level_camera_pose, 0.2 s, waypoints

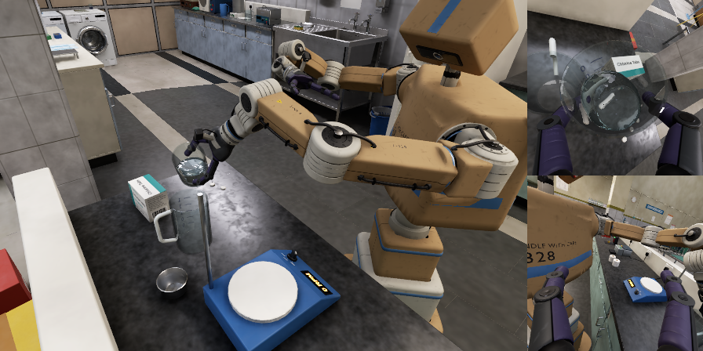R 160 321 934, 36 7 -93, -90 -23 -37, 126, tips 0 -74 146, 0 74 147. L -187 459 741, -70 70 15, -33 -50 80, 74, tips 0 46 146, 0 -44 146. Camera 659, 1 55 84, 100 -1 0
R540580483536507407410477463126t500500500i500500500 L453615435430570515467450580074t500500500i500500500

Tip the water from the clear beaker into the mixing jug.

L452615435429569513463447577061t500467494i500542489
